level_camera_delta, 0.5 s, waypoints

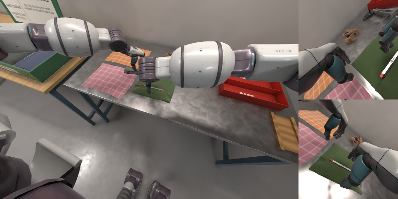R 17 496 428, 0 100 2, 33 -2 95, 91, tips 21 2 153, 30 114 154, 5 114 154. L -76 506 592, -3 100 -3, -65 -4 -76, 40, tips 22 -29 153, 30 -89 154, 6 -90 154. Base. Head 24 57. Camera 584, 0 84 54, 100 0 0

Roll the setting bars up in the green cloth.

R500513500500500500499t500501500i500500500m500500500 L543529498506492495505t500504500i500498501m500499501 E500500
